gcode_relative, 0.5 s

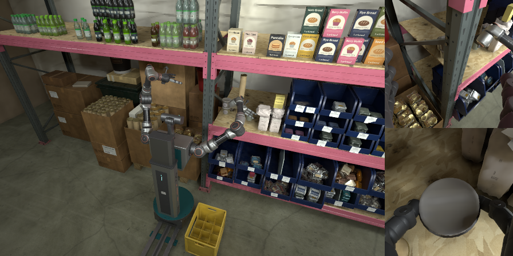R 643 -580 1118, 55 -62 -56, -75 -66 -1, 65, tips 0 -43 145, 23 87 141, 0 40 147, -23 87 141. L 310 43 1489, 70 -63 -34, -67 -74 0, 126, tips 0 76 145, 23 -74 147, 0 -74 147, -23 -74 147. Base. Camera -1295 -713 2171, 78 30 -55, 36 -93 0

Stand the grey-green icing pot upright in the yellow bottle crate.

T1 G91 G1 X-73.1 Y71.9 Z15.5 A-0.2 B-0.3 C0.7 S50.3
